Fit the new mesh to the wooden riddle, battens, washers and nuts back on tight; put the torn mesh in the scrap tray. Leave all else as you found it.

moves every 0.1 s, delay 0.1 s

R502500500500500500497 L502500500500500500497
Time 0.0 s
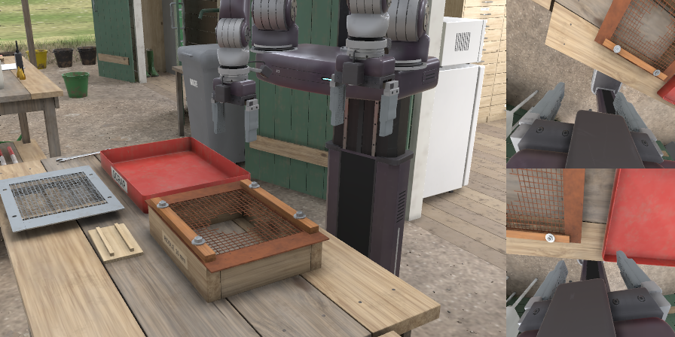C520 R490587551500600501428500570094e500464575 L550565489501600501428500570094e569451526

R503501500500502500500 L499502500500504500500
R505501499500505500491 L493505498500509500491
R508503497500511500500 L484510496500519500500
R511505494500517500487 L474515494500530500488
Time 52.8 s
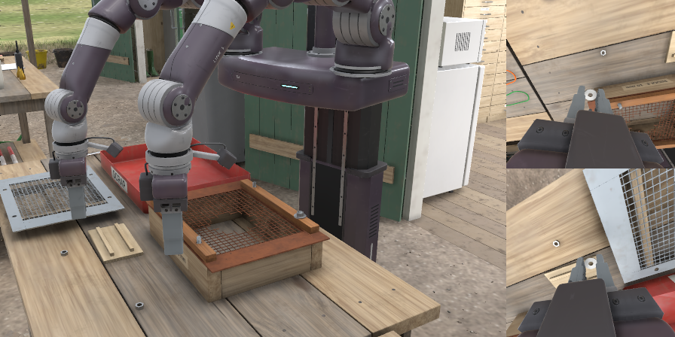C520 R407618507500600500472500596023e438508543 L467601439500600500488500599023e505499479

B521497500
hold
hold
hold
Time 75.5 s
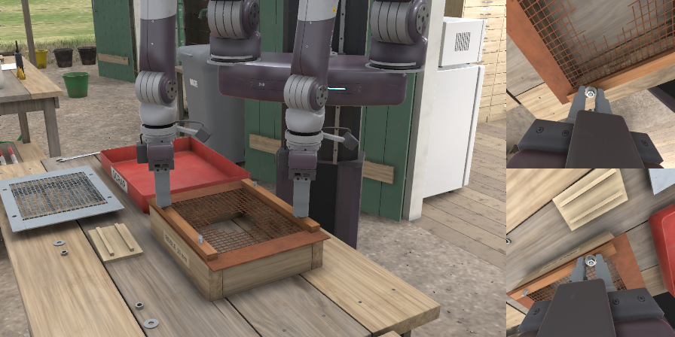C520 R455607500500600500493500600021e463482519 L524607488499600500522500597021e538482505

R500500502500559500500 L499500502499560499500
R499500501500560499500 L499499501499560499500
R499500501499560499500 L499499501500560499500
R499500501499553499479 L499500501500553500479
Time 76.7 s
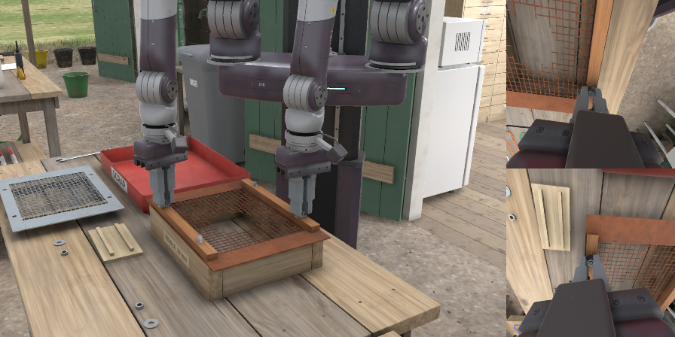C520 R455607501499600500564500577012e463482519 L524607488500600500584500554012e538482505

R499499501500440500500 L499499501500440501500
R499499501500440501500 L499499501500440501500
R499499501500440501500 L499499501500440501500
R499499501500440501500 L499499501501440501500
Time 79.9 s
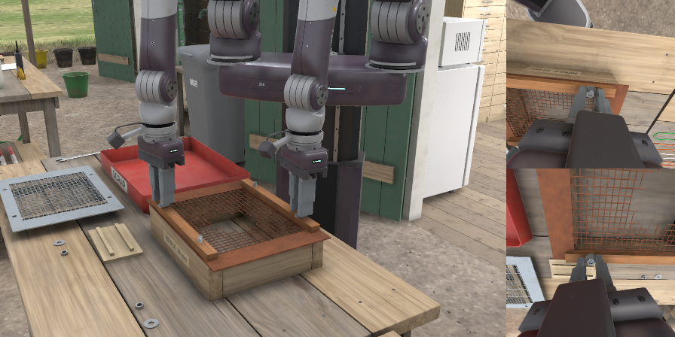C520 R455606501500600500560500420021e463482520 L524606488500600500533500406021e538482505

R499500501499561499500 L499500501499560499500
R499500501500561499500 L500500502500560500500
R499500501500561499500 L500499502500561500500
R500499501500560499500 L499499501499560499500
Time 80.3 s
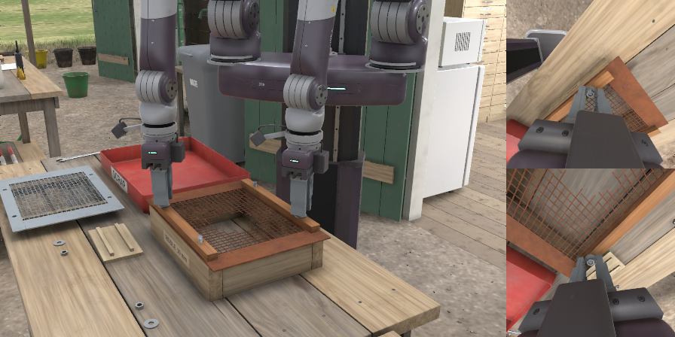C520 R455606500500600500477500403021e463482520 L524606488500600500450500414021e538482505

R500499502500560499500 L499499501499561499500
R499500502500560499500 L499500502500560499500
R499500502500560500500 L500500501500560499500
R499500501500560500500 L500500501499560500500
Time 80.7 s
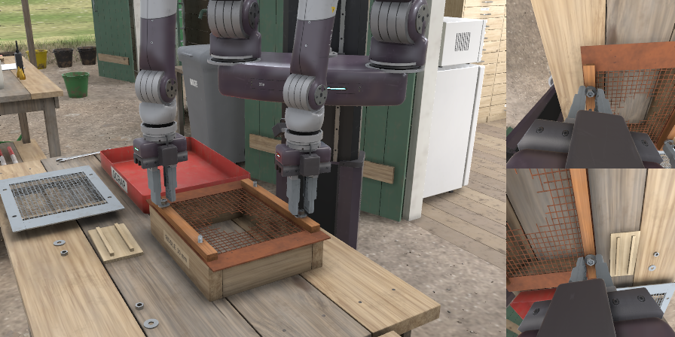C520 R455606501500600500406500465021e463481520 L524606488500600500400500495021e538482505

R500500501499559499500 L499499501499560500500
R500500502499560499500 L499499502499560499500
R499499502500561499500 L499499502499561499500
R499500501500560499500 L500500501500560499500
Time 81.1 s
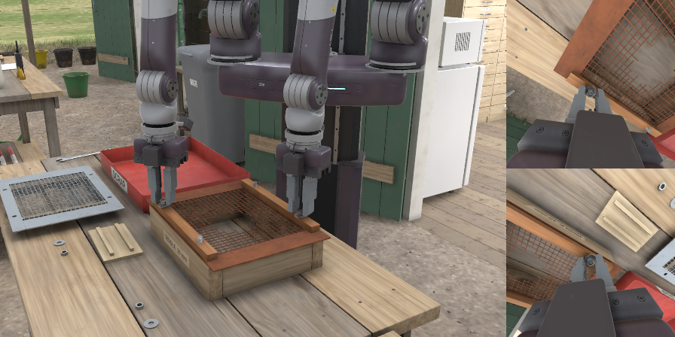C520 R455606501500600500413500549021e463481520 L524606488500600500432500573021e538482505

R499500501499560499500 L500500501500559499500
R500500501499560499500 L499499501499560499500
R500499502500560499500 L499499501499560500500
R500499502500560499500 L499499502499561500500
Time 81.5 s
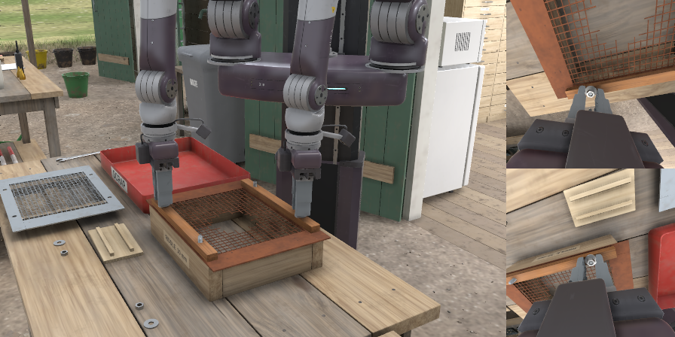C520 R455606500500600500471500596021e463481520 L524606488500600500501500600021e538482505

R499500501500560500500 L500500502499560499500
R499500501499560500500 L499499501499560499500
R499500501499560499500 L499500501500559499500
R499499501499560499500 L500499501499560499500
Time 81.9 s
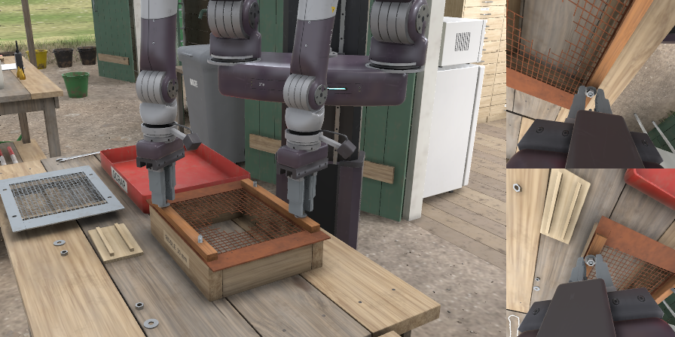C520 R455606501500600500554500584021e463481519 L524606488500600500577500564021e538482505

R499499501500553499479 L500499501499553500479
R500500501500530500500 L499499501500531500500
R499500501500510500500
hold
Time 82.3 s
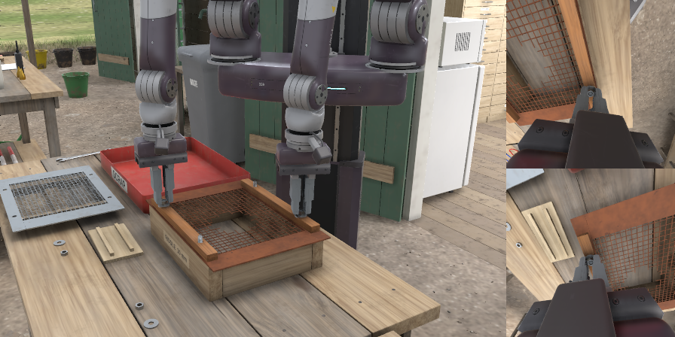C520 R455606501500600500593500538012e463481519 L524606488500600500600500508012e538482505

R499500501499493500500 L500500502500492500500
R499500501499471500500 L500500502500471500500
R499500501500450501500 L500500502500451500500
R499500501500441501500 L499500502500442500500
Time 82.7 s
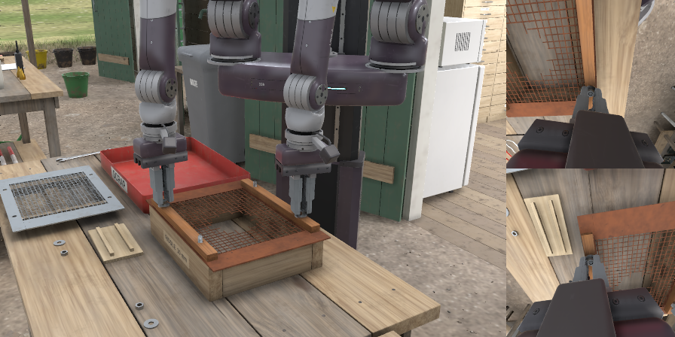C520 R455606501500600500572500570012e463481520 L524606488500600500589500545012e538482505

R499500501500441501500 L499500502501440500500
R499500501500440500500 L499500502501439501500
R500500501500440500500 L499500502500440501500
R500500501500440501500 L499500501500440500500
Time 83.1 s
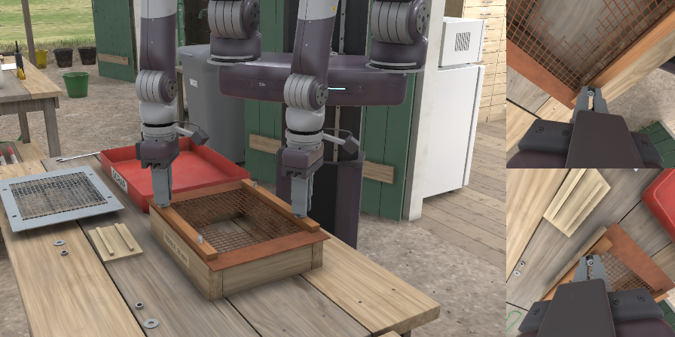C520 R455606500500600500504500600012e463481520 L524606488499600500534500594012e538482505

R500500502500439501500 L499500501501440500500
R499500502501439501500 L499500501501439501500
R499500502501440501500 L499500501500440501500
R499500502501440501500 L499500501500440501500
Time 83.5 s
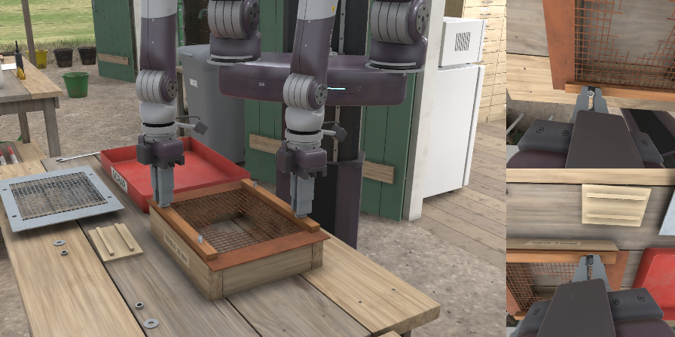C520 R455606500500600499419500558012e463481520 L524606488500600500440500580012e538482505

R499500502501441500500 L499500501500441501500
R499500502501440501500 L499500501500440501500
R499500502500440501500 L499500501501440501500
R499500502500439501500 L499500500501439501500
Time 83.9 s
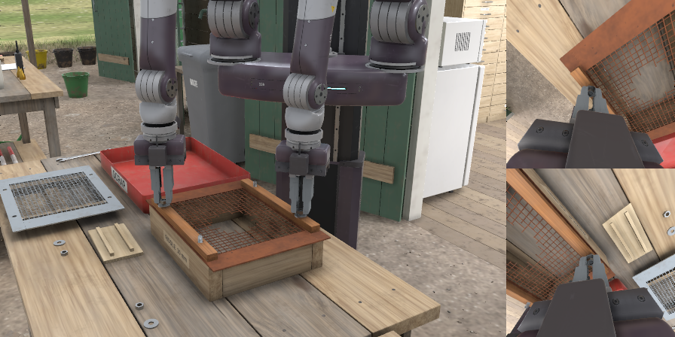C520 R455606500500600500403500476012e463481520 L524606488500600500400500506012e538482505

R499500502500440501500 L500500500500440500500
R499500502500440501500 L500500500500440500500
R499500502501440501500 L500500501500439500500
R499500502501440501500 L500500501500440500500
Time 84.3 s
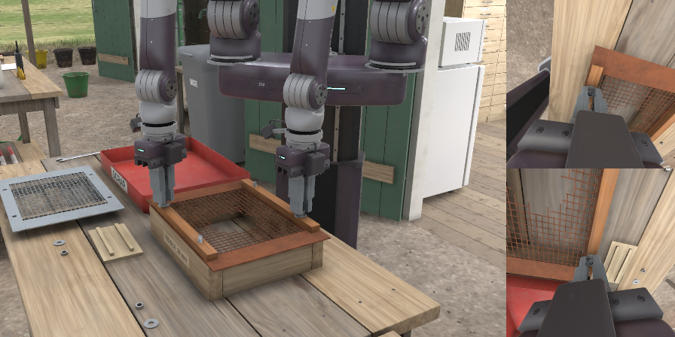C520 R455606500500600499447500415012e463481520 L524606488500600500424500435012e538482505

R499500502500440501500 L500500501500440500500
R499500502500440501500 L500500501500440500500
R499500502500440501500 L500500501500439500500
R499500501500440501500 L500500501500440500500
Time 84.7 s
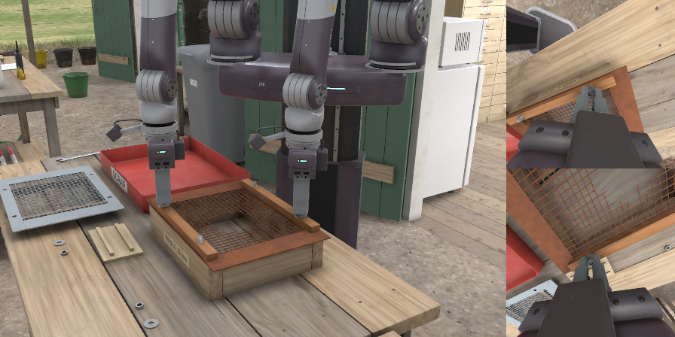C520 R455606501500600500530500405012e463481520 L524606488500600500500500400012e538482505

R499500501500447500500 L500500501500447500500
R499500501500469500500 L500500501500469500500
L500500501500489500500
hold
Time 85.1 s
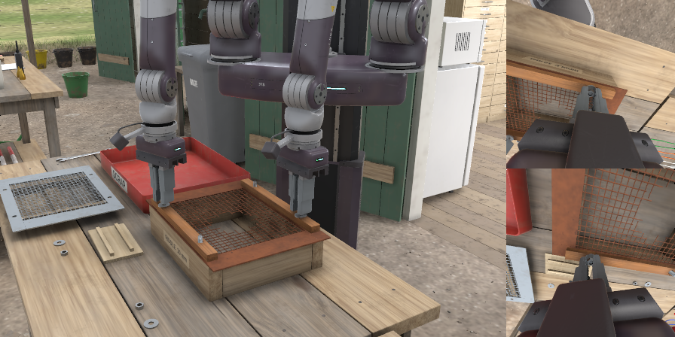C520 R455606501500600500579500439012e463481520 L524606488500600500557500418012e538482505

R499500501500500500500
R499500501500500500510 L500500502500501500510
R499500501500500500509 L500500502500501500509
hold
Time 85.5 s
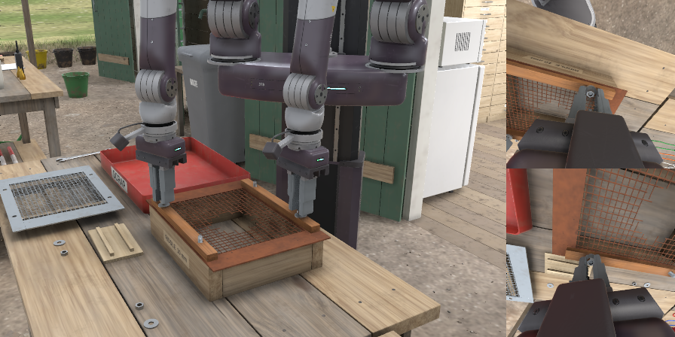C520 R455606500500600500579500439022e463481520 L524606488500600500557500418022e538482505

L499499501
R499500502499507500500 L499499501499507500500
R499500502499529500500 L499499501499529500500
R500499502500550500500 L499500501499549500500
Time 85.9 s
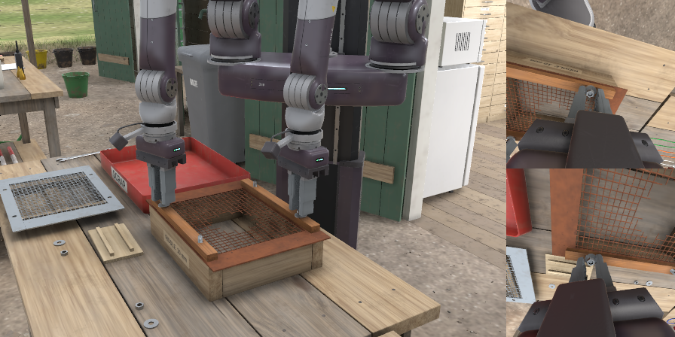C520 R455606501500600499574500432021e463481520 L524606488500600500550500414021e538482505

R500499501500559499500 L499500501500559499500
R499500501500560499500 L500500501500561499500
R499500501500560499500 L500499502499560500500
R499500501499560499500 L499499502499559500500
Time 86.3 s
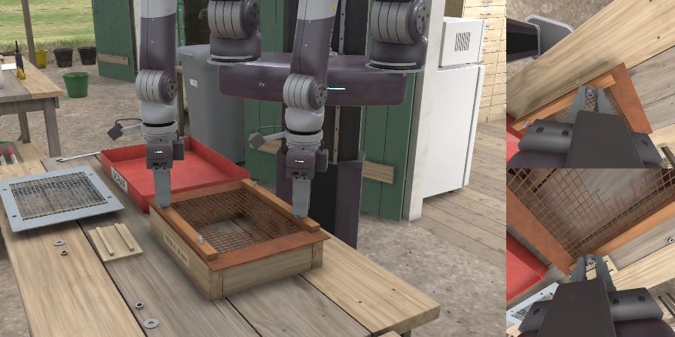C520 R455606501500600500499500400021e463481520 L524606488500600500469500405021e538482505

R500500502499560500500 L499499502499560499500
R499500502500560499500 L499500501500561499500
R499500501500560499500 L500500501500560499500
R499500501500561499500 L500500501499560499500
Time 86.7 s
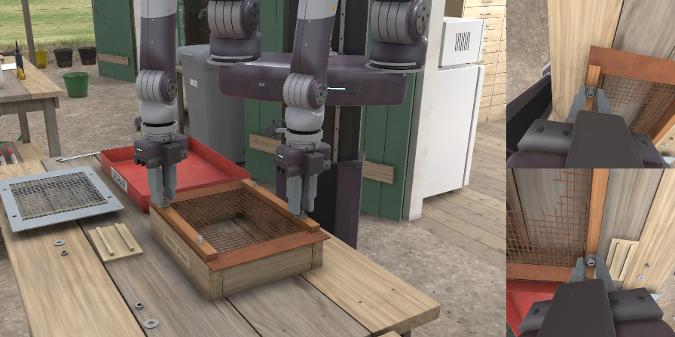C520 R455606501500600500423500436021e463481519 L524606488500600500407500463021e538482505

R500500501500560499500 L499499501499560500500
R500499502500560499500 L499499502500560500500
R500499502499560499500 L500499502500560499500
R499500502499559500500 L500500501499560499500
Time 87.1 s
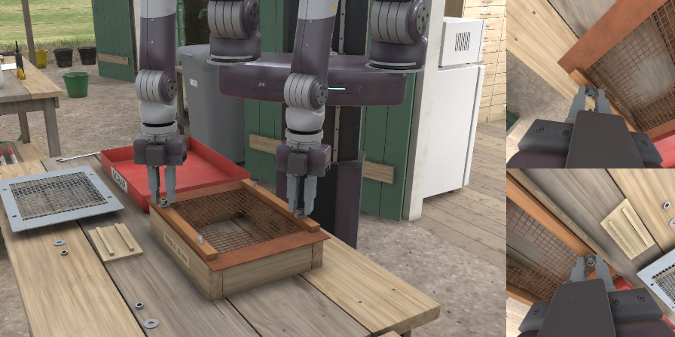C520 R455606501500600500402500518021e463481519 L524606488499600500412499547021e538482505

R499500501500560499500 L499500501499561499500
R499500501500560499500 L499500501499560499500
R499500501500561499500 L499499501499560500500
R500500502499560499500 L499499502500559500500
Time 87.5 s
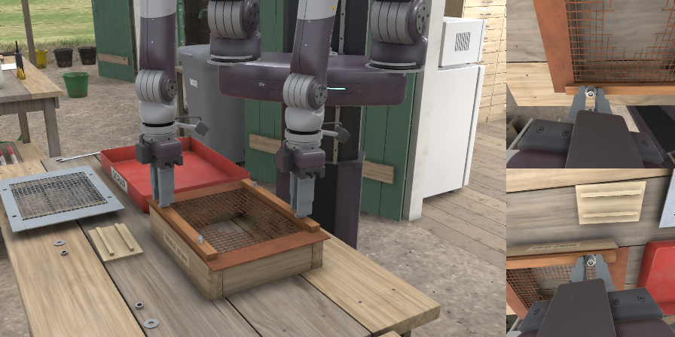C520 R455606501500600500451500587021e463481519 L524606488500600500479500598021e538482505

R500500501499560499500 L500499502499560499500
R499500501499560499500 L500500501499561499500
R499499501500560499500 L499500501499560499500
R499499501500560500500 L499500501499560499500
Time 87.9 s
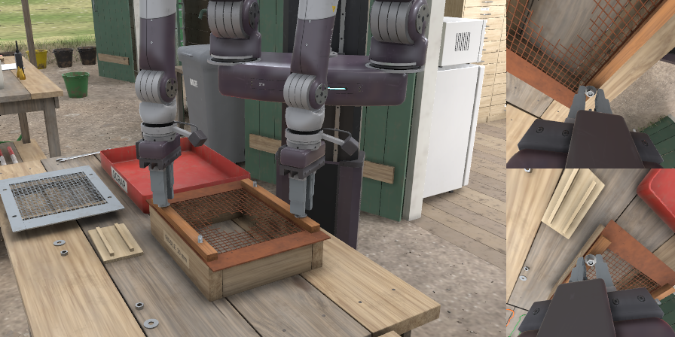C520 R455606501500600499536500593021e462481519 L524606488500600500562500578021e538482505

R500500501500559500500 L499499501499559500500
R500500502499552499479 L500499502500552500479
R499500502499531499500 L500499502500531500500
R499500502500511500500
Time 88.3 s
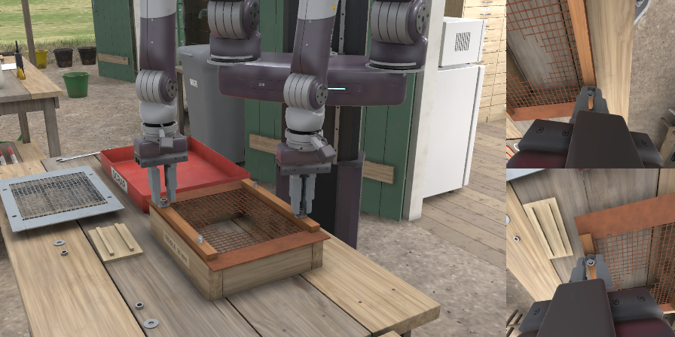C520 R455606501500600499592500539012e462481519 L524606488499600500600500510012e538482505

hold
R499500501500493500500 L500500501500493500500
R499500501500472500500 L500499501500471500500
R499500501500453501500 L499499501500450500500
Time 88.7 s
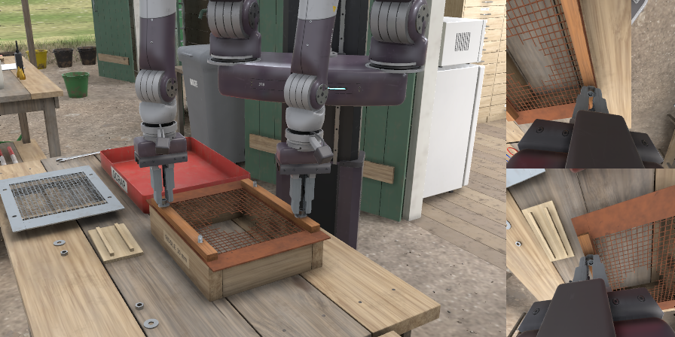C520 R455606501500600500585500552012e462481519 L524606488499600500597501526012e538482505

R499499501500445501500 L499499502500442500500
R499499501500444501500 L499499502501440500500
R499499501500444500500 L499499501501440501500
R499499501500444500500 L499499501500440501500
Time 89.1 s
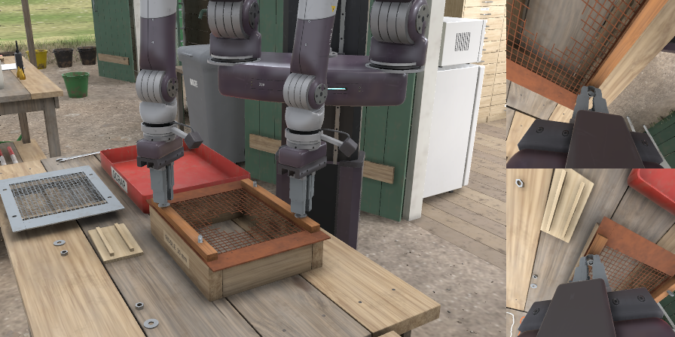C520 R455606501500600500531500595012e463481519 L524606488500600500553500585012e538482505

R499499501500444501500 L499499501500440500500
R499499502500443501500 L499499501501440500500
R499499502500443501500 L499499501501439501500
R499499502500445500500 L499499501500440501500
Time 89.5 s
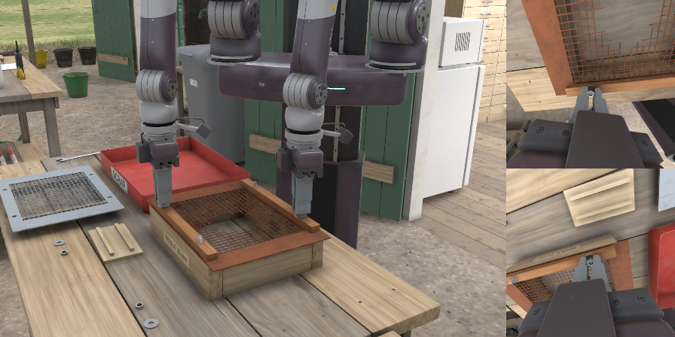C520 R455606500500600499452500588012e463481519 L524606488500600500470500595012e538482505

R499499502501444501500 L499499501500440500500
R499499502501443501500 L499499501500440500500
R499499502500443501500 L499499501500439501500
R499499502500444500500 L499499501500440501500
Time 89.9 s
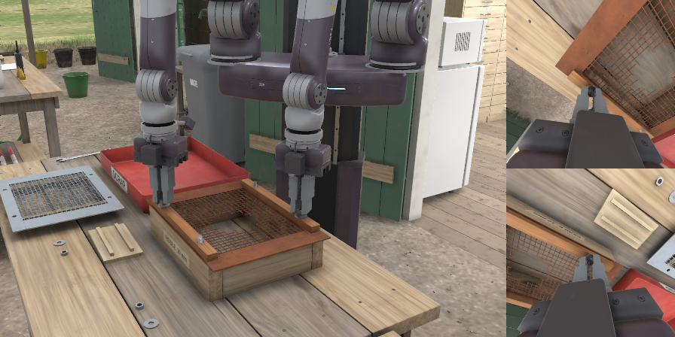C520 R455606500500600500403500526012e463481519 L524606488500600500408500539012e538482505

R499499502500443501500 L499499501500439501500
R499499502500444501500 L500499501500440501500
R499499502500444501500 L500499501500440501500
R499499502500445501500 L500499501500441501500
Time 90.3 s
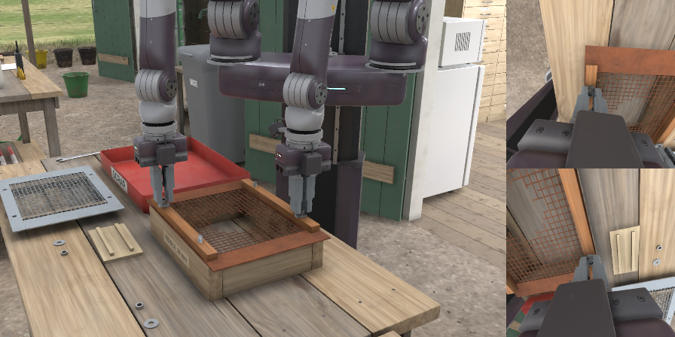C520 R455606500501600499422500438012e462481519 L524606488500600500417500444012e538482505

R499499502500445501500 L500498501500441500500
R499499502500444501500 L500498501500440500500
R499499502500444501500 L500498501500440500500
R499499501500450501500 L500499502500447501500
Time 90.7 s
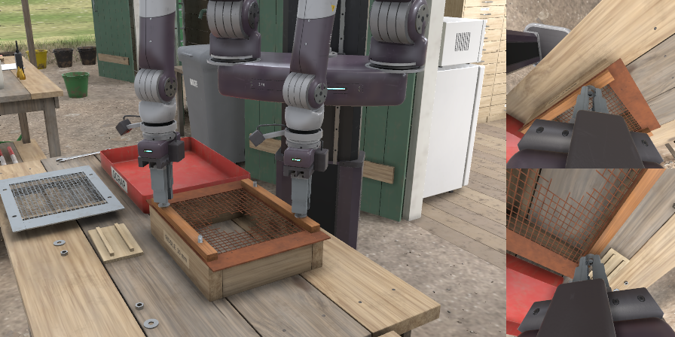C520 R455606501500600500481500402012e462481519 L524605488500600500478500402012e538481505

R499499501500471501500 L500500501500469500500
hold
R499500501500499500500
L500499502500500500500
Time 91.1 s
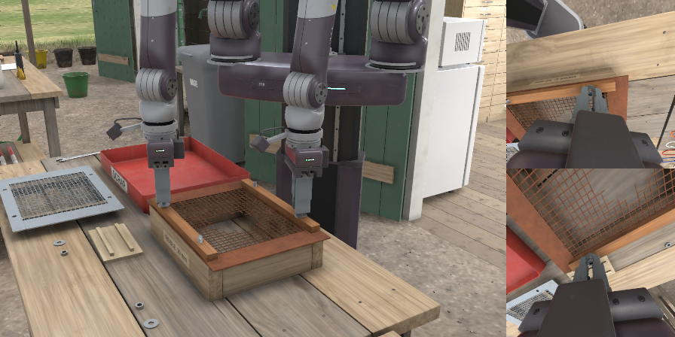C520 R455605501500600500517500401012e463481520 L524605488500600500516500401012e538481505

hold
hold
R499493502 L500494501
R499487500500502500500 L500487500500501500500
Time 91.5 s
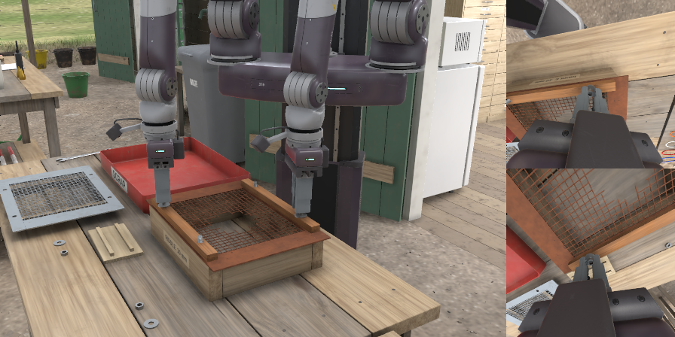C520 R455605500500600500517500401012e463481520 L524605488500600500517500401012e539481506

R497484496500505500500 L502481495500504500500
R493485489500508500500 L506481488500508500500
R488494478500513500500 L512487476500512499500
R483504467500517500500 L517495465499516499500
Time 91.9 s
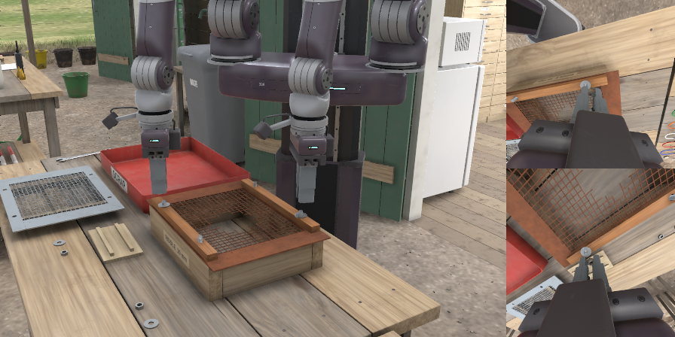C520 R453599497500600500508500400012e464476521 L526598485499600500509500400012e542476506

R479516459499521500500 L520504456499519499500
R478524456499523500500 L522511453499521499500
R479527457499522500500 L522516454499521499500
R480528461499520500500 L520520459499520500500
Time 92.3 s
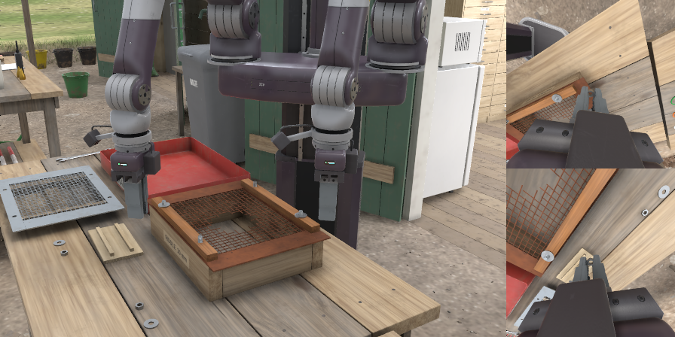C520 R445607479500600501477501403012e460487515 L535601466500600501481501402012e549480497

R485530471498517500500 L516529469499517500500
R489532480498514500500 L511538479499514500500
R494532489499509500500e497525494 L505545489498511499500e501547486
R497531497499505500500 L501547496498508500500
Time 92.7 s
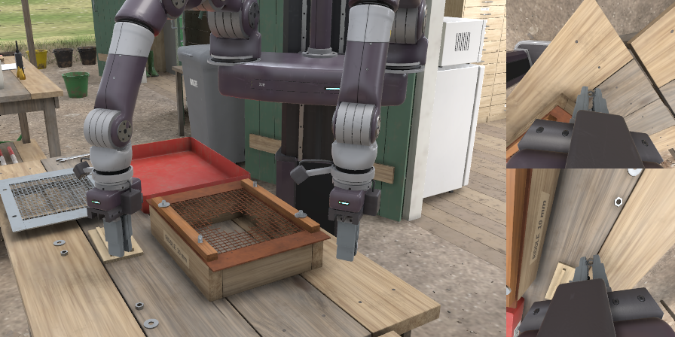C520 R440620467500600500456500410012e457505509 L541614453500600501459501409012e554493487

R499526501499503501500 L500540501499505500500
R500520502499502501500 L500530502499503500500
R500510501 L499517502499502500500
R500505502500500500514 L499508502499501500514
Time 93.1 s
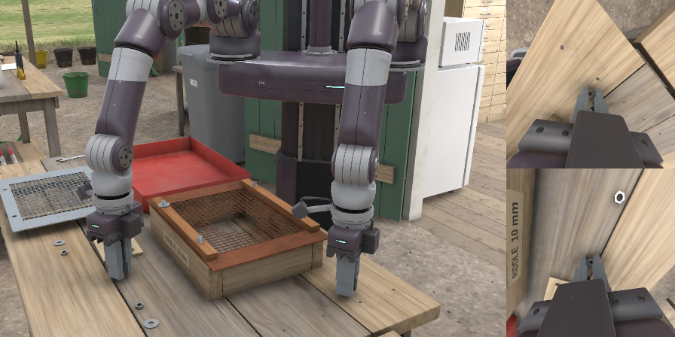C520 R440630467499600499452499412012e456515506 L541630453500600500452500412012e553510484

hold
L499502502500500500500
hold
L499500501
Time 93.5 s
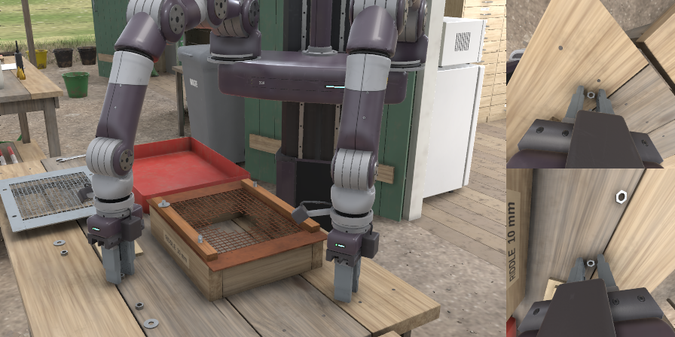C520 R439630467499600500452499412026e456516506 L541630453500600500452500412026e553511484

hold
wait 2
R500495501500501499500 L499494501
R500489502500502499500 L499486501500502500500
R499478502500503500500 L499474502500503500500
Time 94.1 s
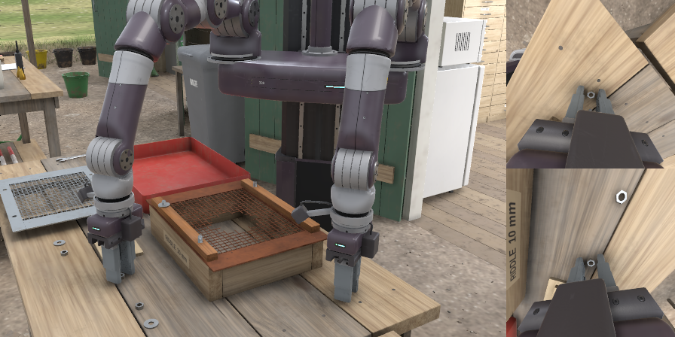C520 R440630467500600500452500412026e456515506 L541630453500600500452500412026e553510484

R499469502500503500500 L500464503500504500500
R500462503500504500500 L499454503500506500500
R502459505500506500500 L498451505500507500500
R505462511500509500500 L494456512500509500500
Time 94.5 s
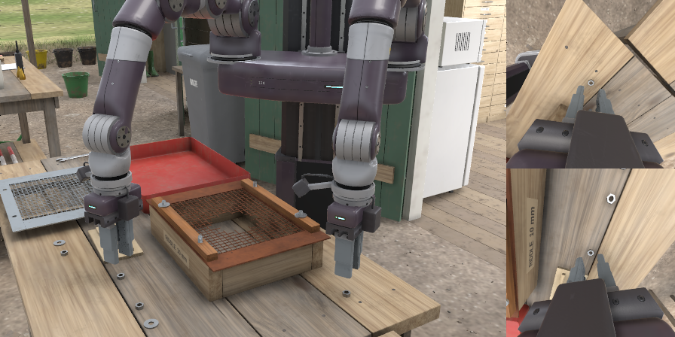C520 R439618467500600500447500415026e457504507 L541616453500600500446500416026e554497487

R510468520500511499508 L490465521500512499508
R515476531500514499500 L484478532501514499500
R519482539501517499500 L479489541501516500500
R522487544501518499500 L476495547500517500500
